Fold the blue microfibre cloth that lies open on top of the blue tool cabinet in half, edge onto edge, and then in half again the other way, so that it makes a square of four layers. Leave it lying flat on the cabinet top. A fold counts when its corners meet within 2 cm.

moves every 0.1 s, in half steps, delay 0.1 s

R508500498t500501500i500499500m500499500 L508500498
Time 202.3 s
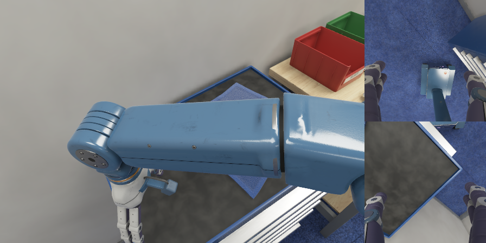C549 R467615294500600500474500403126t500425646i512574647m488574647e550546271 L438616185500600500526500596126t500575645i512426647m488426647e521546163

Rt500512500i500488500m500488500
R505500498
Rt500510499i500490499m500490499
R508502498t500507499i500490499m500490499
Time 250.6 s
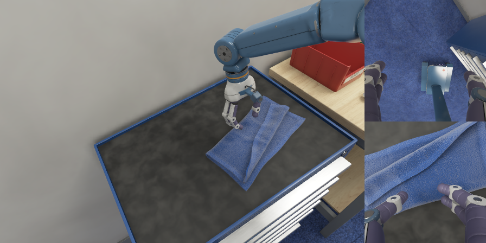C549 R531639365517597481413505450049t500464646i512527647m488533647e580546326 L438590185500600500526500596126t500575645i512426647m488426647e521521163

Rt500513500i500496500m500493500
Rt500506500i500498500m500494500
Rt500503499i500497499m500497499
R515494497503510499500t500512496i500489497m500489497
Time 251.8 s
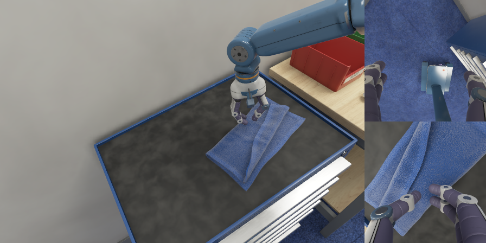C549 R535638366510599489401511508013t500484646i512514647m488515647e593544329 L438590185500600500526500596126t500575645i512426647m488426647e521521163

R529492498512560502500
R529490498511554501500
R529492498507544499500
R527492497504530500500
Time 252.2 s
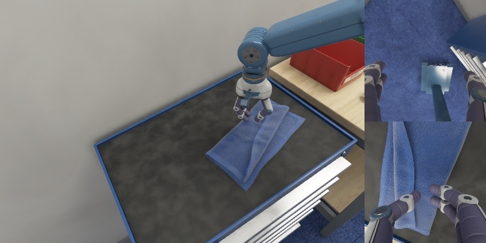C549 R537638366505600496413507548014t500484645i512515647m488515647e603545331 L438590186500600500526500596126t500575645i512426647m488426647e521521163

R521494495
hold
hold
hold
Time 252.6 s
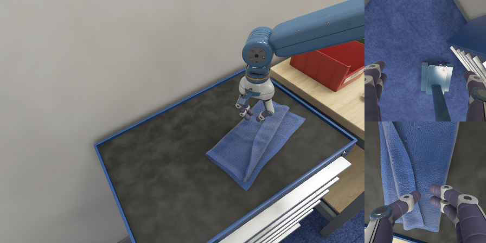C549 R538638366504600497420505559014t500484645i512515647m488515647e607547332 L438590186500600500526500596126t500575645i512426647m488426647e521521163

hold
R519494494
hold
R519494494498502499500
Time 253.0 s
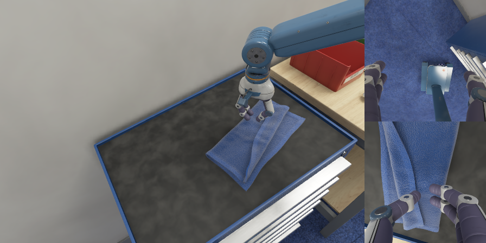C549 R538637366504600497420505559014t500484645i512515647m488515647e607547332 L438590186500600500526500596126t500575645i512426647m488426647e521521163

hold
hold
R518512496
R517532498
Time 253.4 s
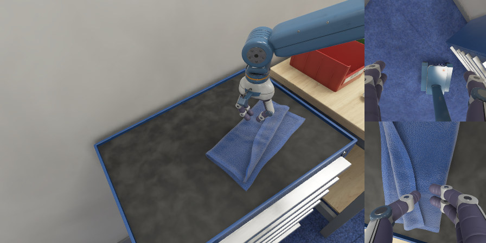C549 R538638366504600497420505560014t500484645i512515647m488515647e607547332 L438590186500600500526500596126t500575645i512426647m488426647e521521163

R517540498
R517538498
R515528497
R515518497
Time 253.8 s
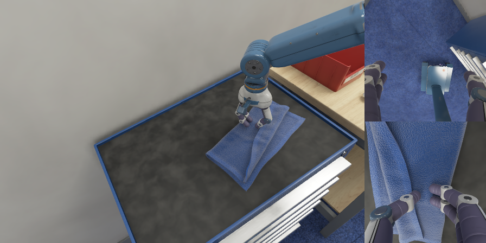C549 R538647366505600496420506560014t500484645i512515647m488515647e602548332 L437590186499600500526500596126t500575645i512426647m488426647e521521163

hold
hold
R518500496
Ri500502501
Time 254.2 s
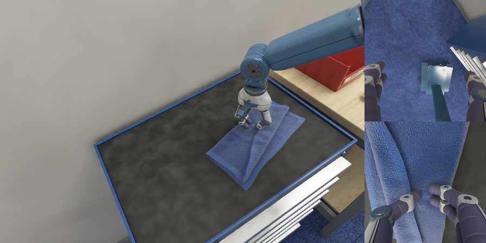C549 R538649366504600497420505560013t500484645i512514646m488514646e601549332 L438590185499600500526500596126t500575645i512426647m488426647e521521163

hold
Rt500491500
Rt500476501
Rt500469503
Rt500475502
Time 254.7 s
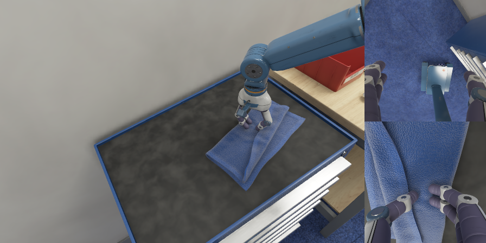C549 R538649367504600497420505560021t500476646i512514646m488514646e601549332 L438590185500600500526500596126t500575645i512426647m488426647e521521163

Rt500482501
Rt500486500
Rt500488500
Rt500489500
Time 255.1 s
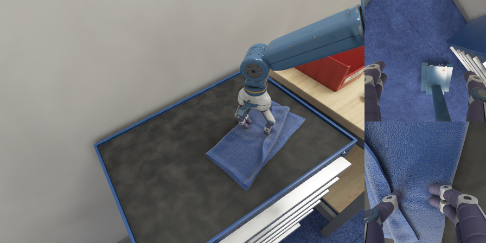C549 R538649367504600497420505560047t500449648i512513646m488514646e601549332 L438590185500600500526500596126t500575645i512426647m488426647e521521163

Rt500490500
Rt500490499
Rt500490498
Rt500490498
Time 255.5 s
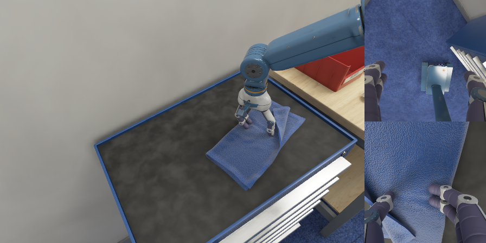C549 R538649367504600497420505560060t500437648i512513646m488514646e601549332 L438590185500600500526500596126t500575645i512426647m488426647e521521163

Rt500491498
Rt500493498
hold
hold
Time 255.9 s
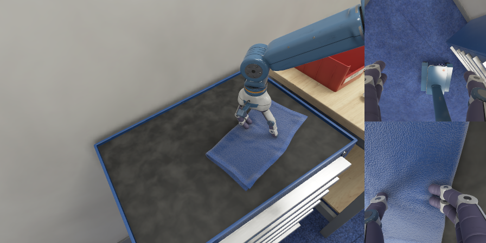C549 R538649367504600497420505560071t500426646i512513646m488514646e601549332 L438590185500600500526500596126t500575645i512426647m488426647e521521163

hold
hold
R513474489t500517503i500534500m500533500
R509450480499498497500t500533501i500539499m500539499
R500438466501478498500t500529499i500535497m500535497
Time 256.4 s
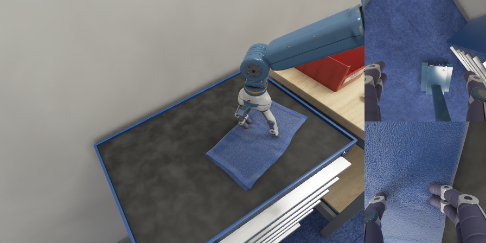C549 R537647366504600497420505560075t500428646i512520647m488520647e601548332 L438590185500600500526500596126t500575645i512426647m488426647e521521163

R492440452500454500500i500509499m500509499
R487450445500438500500i500496500m500496500
R487462445498432499500i500492501m500492501
R488474448499430497500
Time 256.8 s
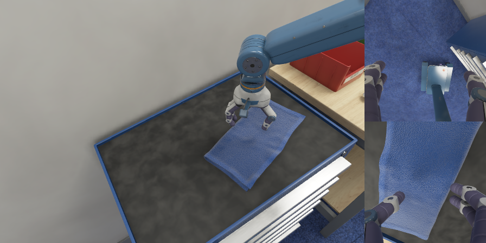C549 R533636358504600499406504534074t500457645i512548646m488548646e603542330 L438590186500600500526500596126t500575645i512426647m488426647e521521163

R486480451501428498500
R484482450499426497500
R483484447499428497500i500499500
R482488446499430497500m500499500
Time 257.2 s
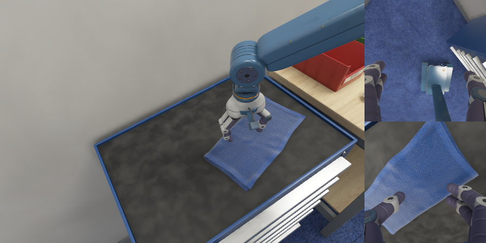C549 R526632347505600503402506481069t500457645i512543646m488543646e597534325 L438590186500600500526500596126t500575645i512426647m488426647e521521163

R480490445499434497500
R477494446499444497500
R478498449498458499500
R482502458500476500500
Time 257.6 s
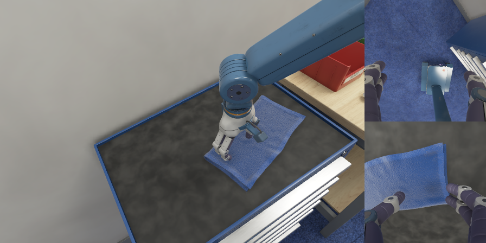C549 R520631336506600506422508437068t500457645i512543646m488542646e587526316 L438590186499600500526500596126t500575645i512426647m488426647e521521163

R490506469
R500506484
hold
hold
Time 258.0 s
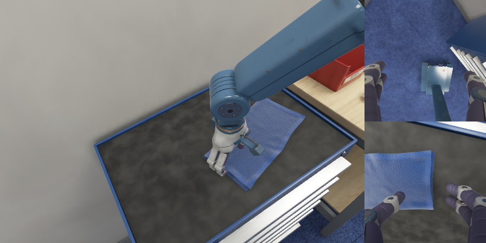C549 R515632329505600507430508429068t500457645i512542646m488542646e580522310 L437590185499600500526500596126t500575645i512426647m488426647e521521163

hold
hold
hold
R511512501498500499500t500512500i500488500m500488500
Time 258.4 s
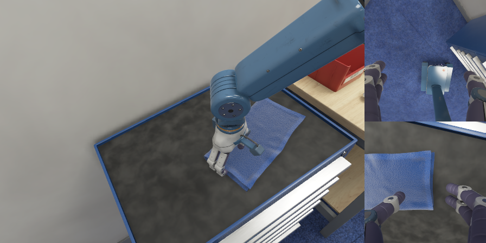C549 R515632329505600506430508429068t500457645i512542646m488542646e580523311 L438590186499600500526500596126t500575645i512426647m488426647e521521163

R510528503
R511536506t500504500i500497500m500497500
R511536506500498500500t500515497i500488498m500489498
R510536503t500505500i500497500m500496500
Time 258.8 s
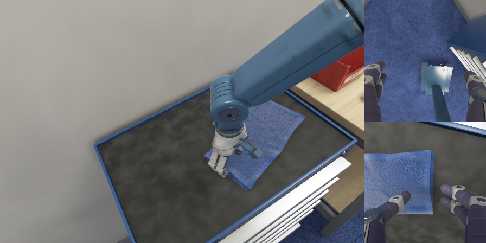C549 R515637329505600505430507429049t500467645i512533646m488533646e578525312 L438590186499600500526500596126t500575645i512426647m488426647e521521163

R511536501t500514497i500489498m500488498
R511532501500500500500t500495501i500502501m500502501
R511530501
R510526503
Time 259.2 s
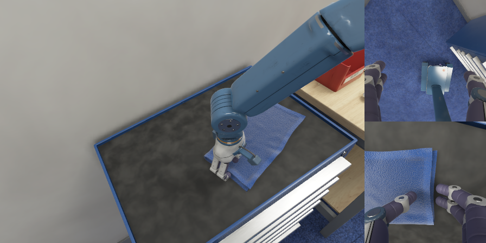C549 R515645329505600505431507428032t500477644i512526645m488525645e574529313 L438590185499600500526500596126t500575645i512426647m488426647e521521163

R510518503501500498500
R511508501
hold
hold
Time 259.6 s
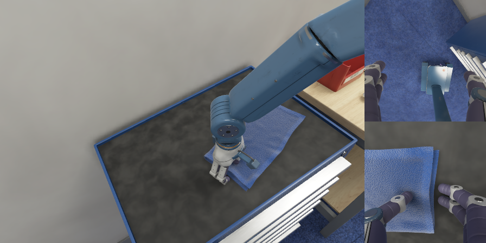C549 R515649329505600505431507428043t500470645i512529646m488529646e571531312 L438590185499600500526500596126t500575645i512426647m488426647e521521163

hold
Rt500504500i500496500m500496500
hold
Rt500504500i500495500m500496500
Rt500504500i500496500m500496500
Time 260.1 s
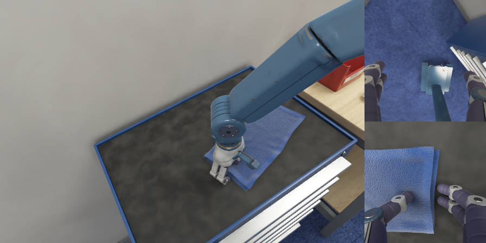C549 R515649329505600505431507428039t500471645i512527646m488527646e571531313 L438590185499600500526500596126t500575645i512426647m488426647e521521163

Rt500504500i500496500m500496500
Rt500504500i500496500m500496500
Rt500504500i500496500m500496500
Rt500504500i500496500m500496500
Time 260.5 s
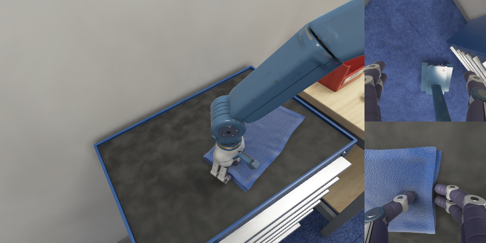C549 R515649330505600505431507428032t500474645i512523646m488523646e571531312 L438590185499600500526500596126t500575645i512426647m488426647e521521163

Rt500504500i500496500m500496500
Rt500499500i500496500m500496500
Ri500496500m500496500
Ri500496500m500496500
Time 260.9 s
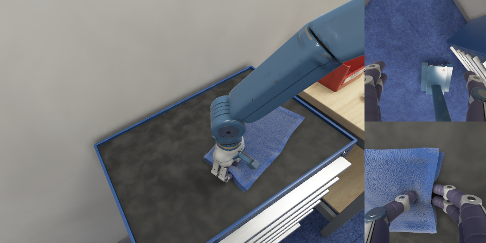C549 R515649330505600505431508428025t500476645i512518646m488519646e571531312 L438590185499600500526500596126t500575645i512426647m488426647e521521163

Ri500496500m500496500
Ri500496500m500496500
Ri500496500m500496500
Ri500495500m500496500
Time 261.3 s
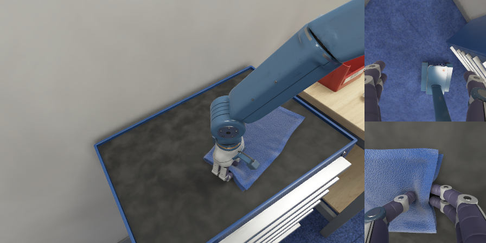C549 R515649329505600505431508428021t500476645i512513646m488514646e571531312 L438590185499600500526500596126t500575645i512426647m488426647e521521163

Ri500495500m500496500
Ri500495500m500495500
Ri500495500m500495500
Ri500495500m500495500
